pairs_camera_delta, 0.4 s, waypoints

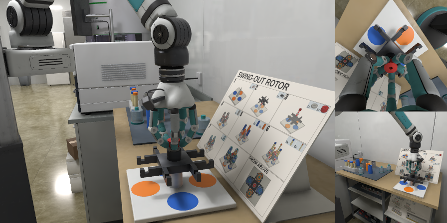R 14 73 649, 3 96 27, -7 -27 96, 24, tips 0 -20 145, 18 -7 146, 12 15 146, -11 17 145, -20 -5 146. Base. Camera 376, -3 -96 -27

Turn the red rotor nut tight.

position x=+0 y=-1 z=+0 rotation rx=+1.2 ry=+42.3 rz=+11.9 grip=-15 thumb thumb_x=+0 thumb_y=+28 thumb_z=-19 index index_x=-36 index_y=+13 index_z=-31 middle middle_x=-25 middle_y=-32 middle_z=-32 ring ring_x=+21 ring_y=-33 ring_z=-30 little little_x=+39 little_y=+10 little_z=-31
